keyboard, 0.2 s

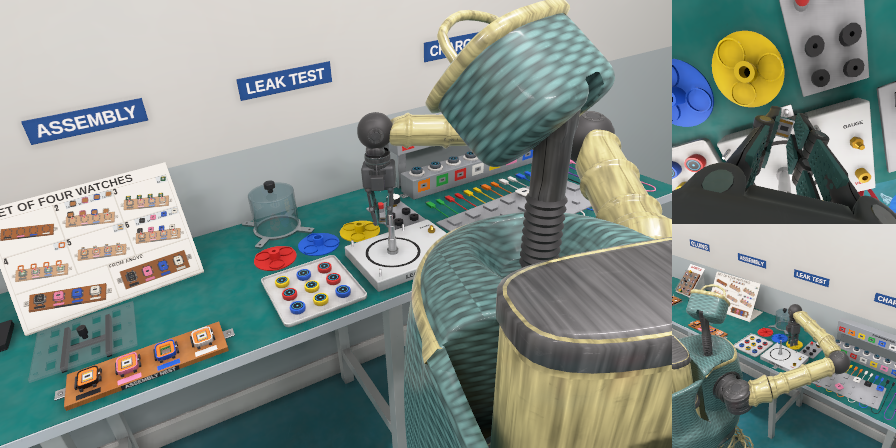R 58 600 1102, 1 100 0, 99 -1 -17, 20. Base. Camera 1459, -5 49 87, 99 11 0

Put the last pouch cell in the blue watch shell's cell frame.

> a10 s2 e1 x4
